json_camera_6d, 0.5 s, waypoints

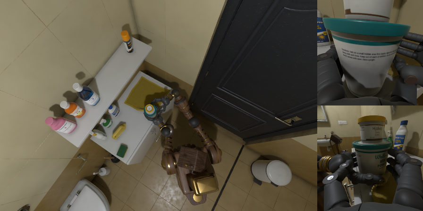R -27 23 1454, -77 59 -23, -63 -74 21, 83, tips 0 -52 145, 23 50 147, 0 50 147, -23 50 147. L -69 47 1479, -57 -78 26, 82 -56 14, 106, tips 0 63 145, 23 -61 146, 0 -61 147, -23 -61 147. Camera 2275, -5 -30 -95
{"right": {"position": [-0.027, 0.023, 1.454], "rotation": [0.042, -0.307, -0.951, -0.634, -0.744, 0.212], "gripper": 0.083, "thumb": [0.000, -0.052, 0.145], "index": [0.023, 0.050, 0.147], "middle": [0.000, 0.050, 0.147], "ring": [-0.023, 0.050, 0.147]}, "left": {"position": [-0.069, 0.047, 1.479], "rotation": [-0.038, -0.287, -0.957, 0.819, -0.558, 0.135], "gripper": 0.106, "thumb": [0.000, 0.063, 0.145], "index": [0.023, -0.061, 0.146], "middle": [0.000, -0.061, 0.147], "ring": [-0.023, -0.061, 0.147]}}

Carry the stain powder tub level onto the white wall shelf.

{"right": {"position": [-0.028, 0.022, 1.454], "rotation": [0.028, -0.317, -0.948, -0.625, -0.745, 0.231], "gripper": 0.059, "thumb": [0.000, -0.039, 0.145], "index": [0.023, 0.038, 0.147], "middle": [0.000, 0.038, 0.147], "ring": [-0.023, 0.038, 0.147]}, "left": {"position": [-0.072, 0.046, 1.476], "rotation": [-0.038, -0.288, -0.957, 0.815, -0.562, 0.137], "gripper": 0.083, "thumb": [0.000, 0.051, 0.145], "index": [0.023, -0.062, 0.147], "middle": [0.000, -0.049, 0.147], "ring": [-0.023, -0.049, 0.147]}}
